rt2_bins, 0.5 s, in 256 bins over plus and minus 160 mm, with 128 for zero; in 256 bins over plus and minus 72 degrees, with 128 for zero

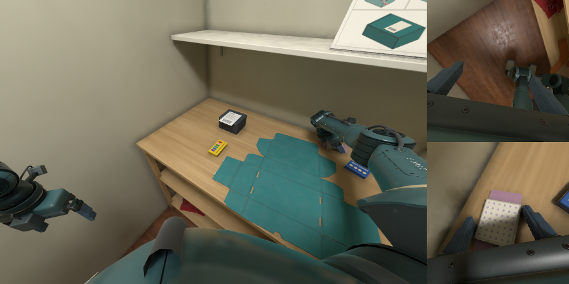R 457 -728 18, -19 -68 -70, -97 26 1, 80. L 341 342 77, 0 0 -100, 0 -100 0, 110. Base. Head -14 43. Camera 110 -20 508, 71 -17 -68, -24 -97 0

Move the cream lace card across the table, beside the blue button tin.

0 128 128 128 128 128 128 91 128 128 128 128 128 128 0 128 128 128 128 128
